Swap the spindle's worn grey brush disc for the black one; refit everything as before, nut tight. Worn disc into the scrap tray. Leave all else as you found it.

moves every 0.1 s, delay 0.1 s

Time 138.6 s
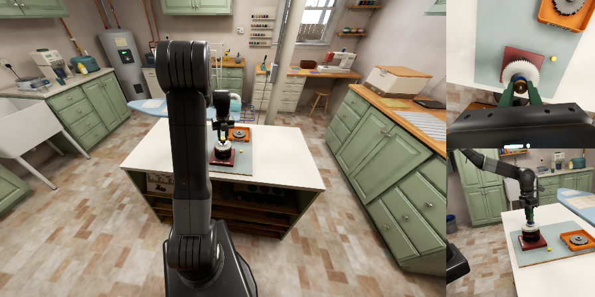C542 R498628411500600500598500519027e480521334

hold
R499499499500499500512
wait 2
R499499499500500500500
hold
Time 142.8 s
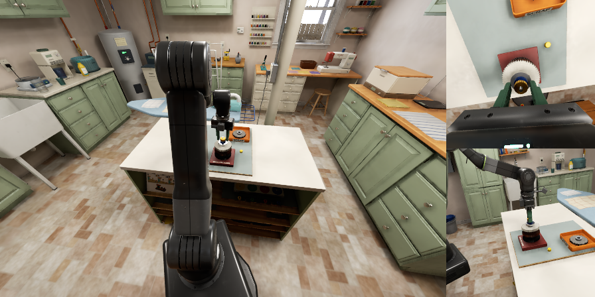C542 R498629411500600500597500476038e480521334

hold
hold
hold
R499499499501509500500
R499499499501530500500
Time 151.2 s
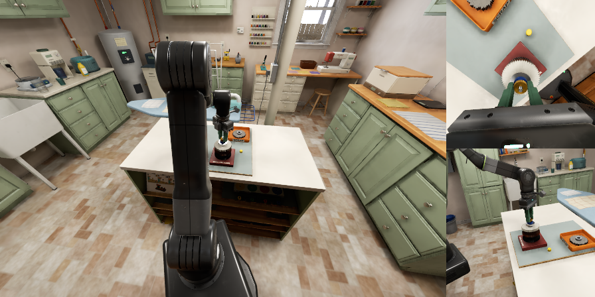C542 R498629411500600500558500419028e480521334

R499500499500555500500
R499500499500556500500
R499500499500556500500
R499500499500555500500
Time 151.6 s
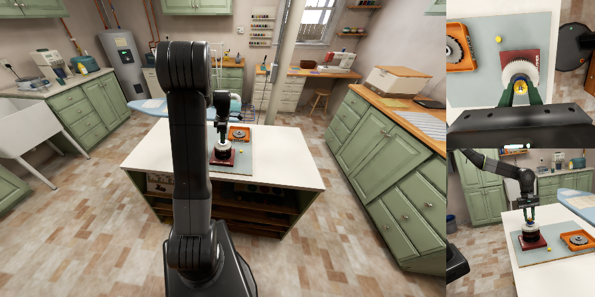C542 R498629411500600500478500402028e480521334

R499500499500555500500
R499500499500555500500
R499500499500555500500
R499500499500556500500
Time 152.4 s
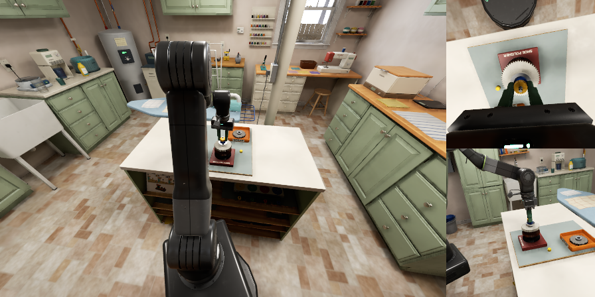C542 R498629411500600500405500531028e480521334

R499500499500556500500
R499500499500555500500
R499500499500555500500
R499500499500555500500
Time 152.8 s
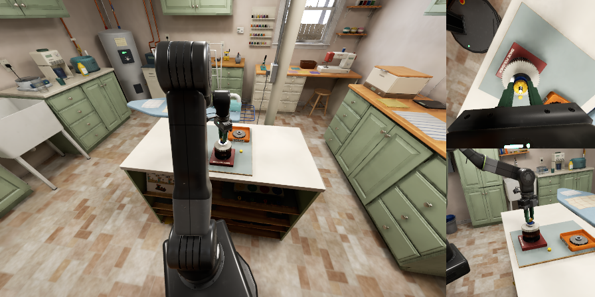C542 R498629411500600500459500591028e480521334

R499500499500555500500
R499500499500556500500
R499500499500556500500
R499500499500555500500
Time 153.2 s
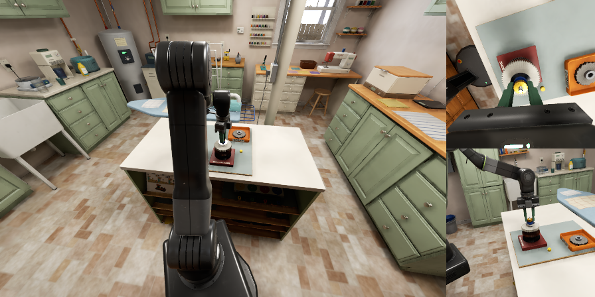C542 R498629411500600500541500591028e480521334

R499500499500555500500
R499500499500554500500
R499500499500537500500
R499500499500515500500
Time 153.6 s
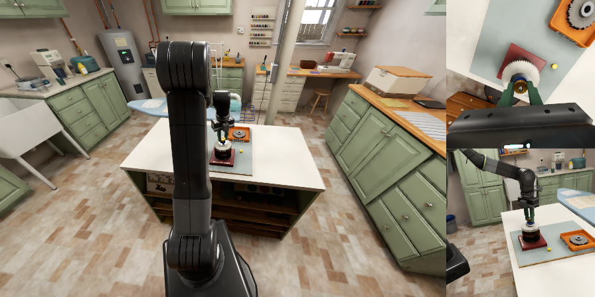C542 R498629411500600500595500532028e480521334

hold
hold
R499500499500499500511
hold
hold
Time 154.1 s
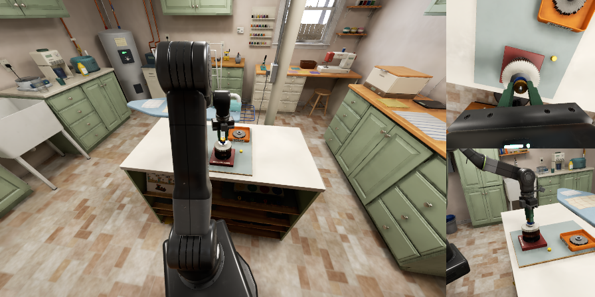C542 R498629411500600500598500519028e480521334

hold
hold
hold
R500499498501492500500
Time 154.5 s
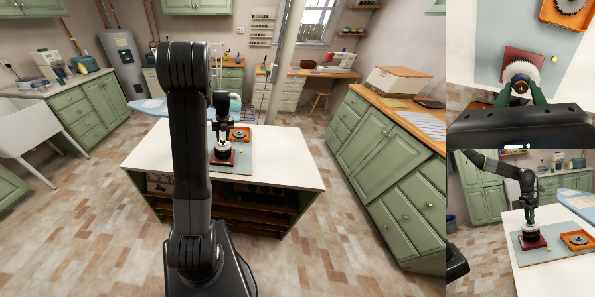C542 R498629411500600500598500520039e480521334

R500499499501470500500
R500499499500452500500
R500499499500446500500
R500499499500445500500
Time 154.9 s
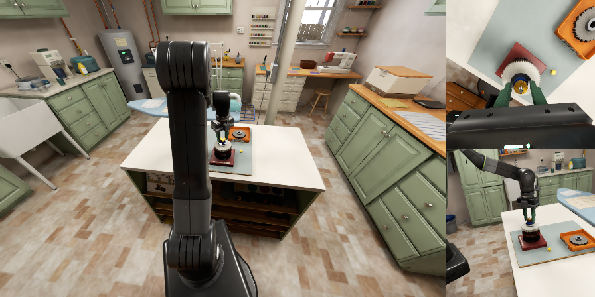C542 R498629411500600500576500565039e480521334

R500499498500445500500
R500499498500445500500
R500499499500445500500
R499499499500444500500
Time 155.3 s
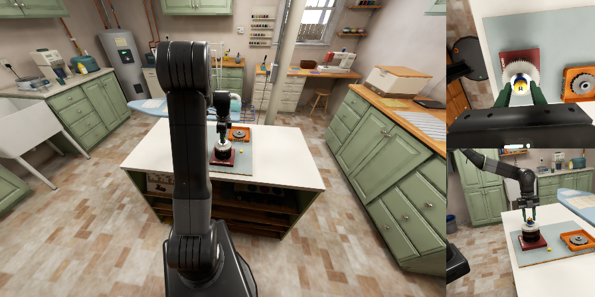C542 R498629411500600500503500600039e480521334

R499499499500444500500
R500499499500445500500
R500499499500445500500
R500500498500445500500
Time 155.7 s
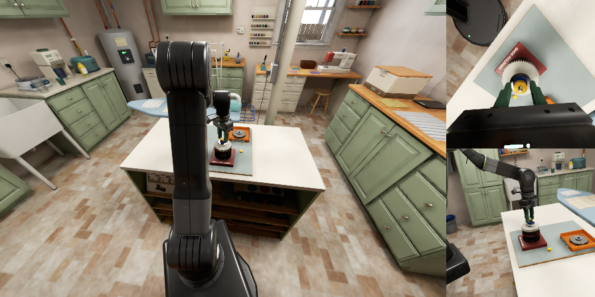C542 R498629411500600500428500569039e480521334

R499499498500445500500
R500499499500445500500
R500499499500444500500
R500500499500444500500
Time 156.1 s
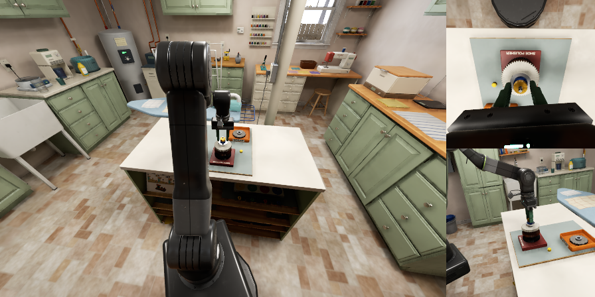C542 R498629411500600500400500493039e480521334

R499499499500445500500
R499499499500445500500
R500499498500445500500
R500499498500445500500
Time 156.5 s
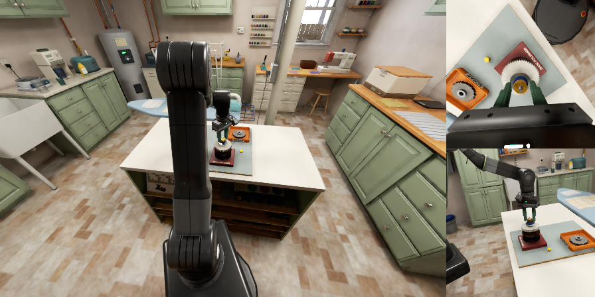C542 R498629411500600500438500421039e480522334

R500499499501445500500
R499499499501444500500
R500499499500444500500
R500499499500445500500
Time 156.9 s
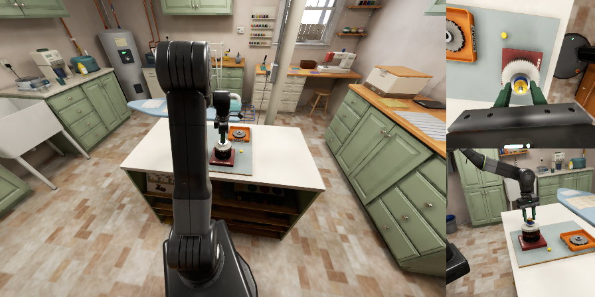C542 R498629411500600500517500401039e480521334

R500500499500445500500
R499499498500445500500
R499499498500445500500
R500499499500453500500
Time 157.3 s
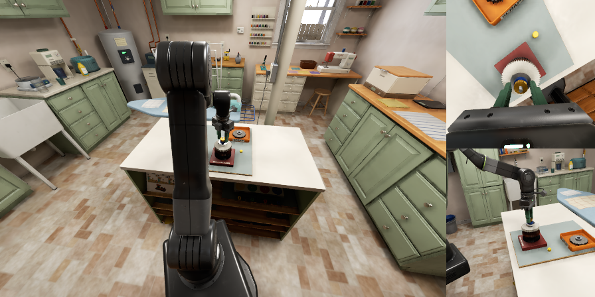C542 R498629411500600500584500446039e480521334

R500499499500475500500
R500499499500493500500
hold
R500500499501500500461
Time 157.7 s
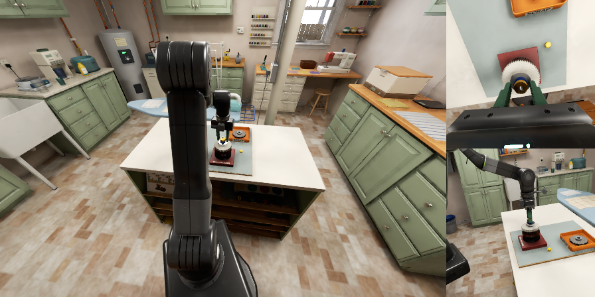C542 R498629411500600500597500477039e480521334

hold
R499499498
hold
hold
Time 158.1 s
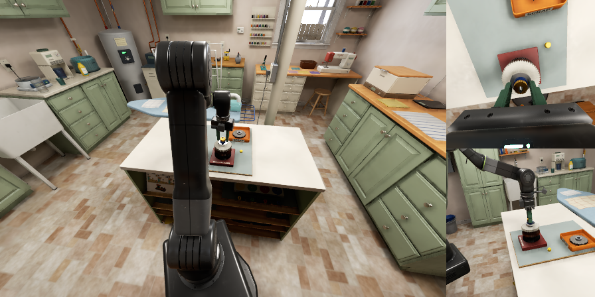C542 R498629411500600500597500477028e480521334

hold
R500499499500509500500
R500499499500530500500
R500499499500548500500
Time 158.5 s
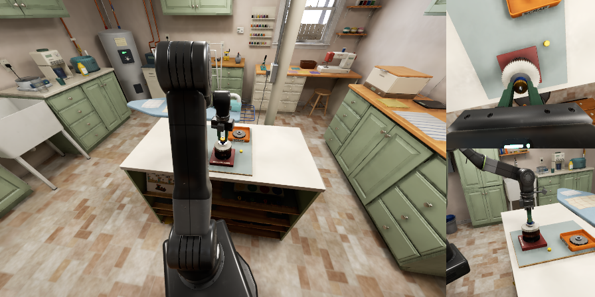C542 R498629411500600500594500466028e480521334

R499499499500554500500
R499499499500555500500
R500499499500555500500
R500499499500555500500
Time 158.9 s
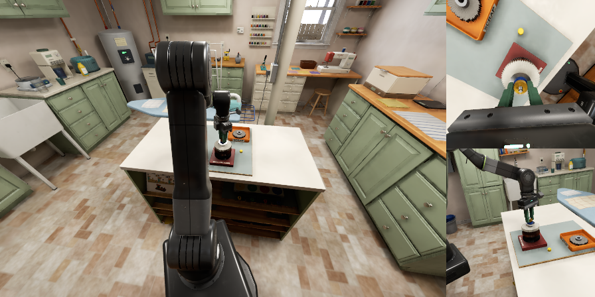C542 R498629411500600500540500408028e480521334

R500499499500556500500
R500499499500556500500
R500499499500555500500
R500499499500555500500
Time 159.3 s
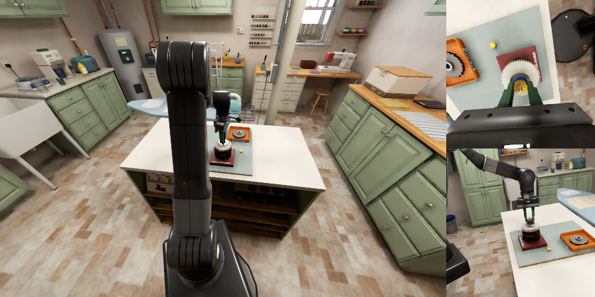C542 R498629411500600500459500409028e480521334

R500499499500556500500
R500499499500556500500
R500499499500556500500
R499499499500556500500
